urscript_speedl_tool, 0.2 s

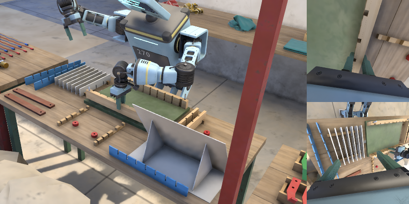R -407 691 1876, 35 90 -25, 79 -43 -44, 110. L -120 911 1475, 0 100 0, -58 0 -82, 24. Base. Camera 960, 3 51 86, 100 -5 0

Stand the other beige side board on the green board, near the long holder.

speedl(in_tool([0.000, 0.000, 0.000, 0.00, 0.00, 0.00]), a=5) # right
rq_move(0) # right
speedl(in_tool([-0.002, -0.003, 0.026, 0.00, 0.00, 0.00]), a=5) # left
rq_move(253) # left
set_base([0.000, 0.000, 0.00])
